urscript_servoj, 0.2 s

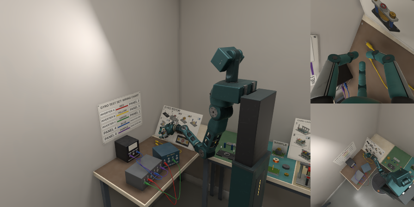R joints 16 12 96 -121 34 -46, 641 -42 87, 72 25 -65, -67 -2 -75, 23, tips 0 -20 152, 17 10 153, -17 10 152. Torso joints 632. Base. Camera -456 961 867, 72 -62 -31, -67 -75 -4
servoj([0.2846, 0.2018, 1.6798, -2.1129, 0.5877, -0.7996])
rq_move(215)
set_thumb([0.000, -0.020, 0.152])
set_index([0.017, 0.010, 0.153])
set_middle([-0.017, 0.010, 0.152])
set_torso([0.632])
set_base([0.000, 0.000, 0.0000])

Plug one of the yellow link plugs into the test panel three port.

servoj([0.2911, 0.2654, 1.5374, -2.0788, 0.6131, -0.8458])
rq_move(214)
set_thumb([0.000, -0.019, 0.152])
set_index([0.017, 0.010, 0.152])
set_base([0.000, 0.000, -0.0005])
